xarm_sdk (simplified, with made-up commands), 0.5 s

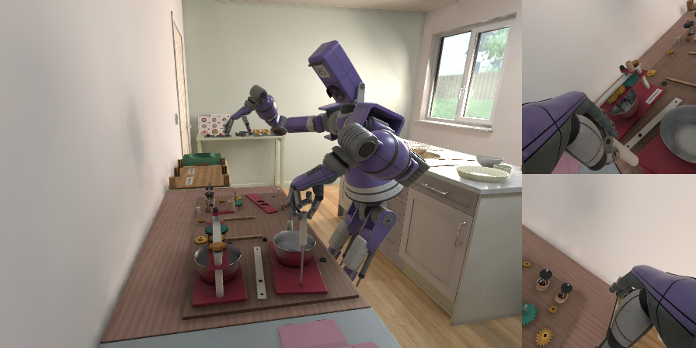R 533 -217 343, 0 0 -100, 100 0 0, 96, tips 15 -12 123, 21 106 124, 4 106 125, -13 107 122. L 443 580 243, 4 0 -100, -96 27 -4, 9, tips 15 -35 124, 24 -59 125, 5 -58 125, -10 -43 56. Base. Camera 668 1226 542, -16 -95 -28, -99 17 0
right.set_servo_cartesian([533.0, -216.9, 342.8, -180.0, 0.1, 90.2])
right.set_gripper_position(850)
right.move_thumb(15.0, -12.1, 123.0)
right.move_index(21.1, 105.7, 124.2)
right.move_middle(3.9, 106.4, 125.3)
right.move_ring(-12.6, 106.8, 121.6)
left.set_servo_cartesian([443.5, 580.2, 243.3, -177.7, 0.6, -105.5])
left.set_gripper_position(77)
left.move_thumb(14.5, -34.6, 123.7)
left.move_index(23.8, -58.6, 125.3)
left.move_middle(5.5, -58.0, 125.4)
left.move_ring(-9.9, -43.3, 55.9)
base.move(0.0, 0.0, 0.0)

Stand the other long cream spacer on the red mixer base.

right.set_servo_cartesian([532.9, -216.8, 343.1, -180.0, 0.1, 90.2])
right.move_thumb(14.9, -12.0, 123.1)
right.move_index(21.1, 105.6, 124.3)
right.move_middle(3.9, 106.3, 125.3)
right.move_ring(-12.6, 106.7, 121.6)
left.set_servo_cartesian([442.6, 579.8, 207.4, -177.3, 0.9, -105.6])
left.set_gripper_position(0)
left.move_thumb(15.7, -49.4, 118.8)
left.move_index(22.1, -50.2, 122.3)
left.move_middle(5.5, -51.5, 122.5)
left.move_ring(-9.9, -43.4, 55.9)
